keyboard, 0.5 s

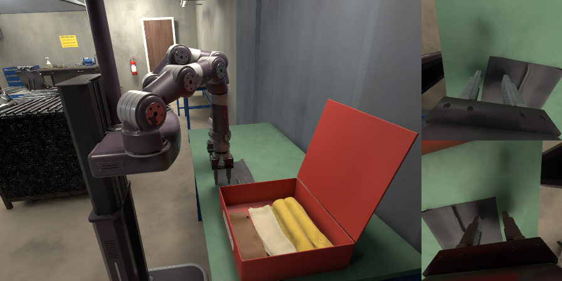R 26 597 914, -1 100 -1, -99 -1 -12, 46. L 6 597 1083, -2 100 0, 99 2 12, 46. Base. Camera 631, -2 40 92, 100 4 0

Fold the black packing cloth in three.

R> f18 L> f18
